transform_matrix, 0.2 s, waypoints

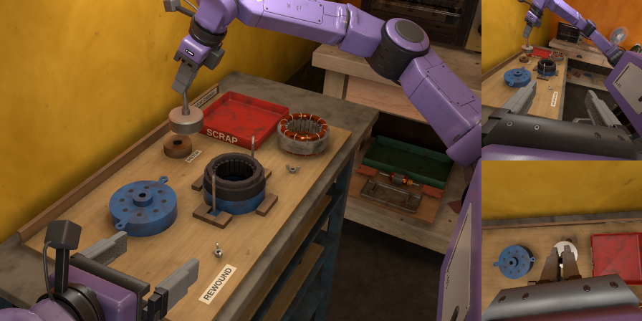R 681 -306 197, 43 -1 -90, -2 -100 0, 11. L 491 158 221, -11 -95 -28, -99 11 3, 94. Camera 243 531 682, 28 -76 -58, -93 -36 2
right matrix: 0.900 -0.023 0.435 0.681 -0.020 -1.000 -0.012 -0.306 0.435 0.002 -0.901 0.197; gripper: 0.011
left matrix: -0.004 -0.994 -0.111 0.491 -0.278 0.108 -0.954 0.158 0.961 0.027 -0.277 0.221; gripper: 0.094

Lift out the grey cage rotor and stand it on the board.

right matrix: 0.895 -0.053 0.442 0.712 -0.046 -0.999 -0.028 -0.324 0.443 0.005 -0.897 0.186; gripper: 0.001
left matrix: -0.005 -0.994 -0.112 0.490 -0.277 0.109 -0.955 0.159 0.961 0.026 -0.276 0.221
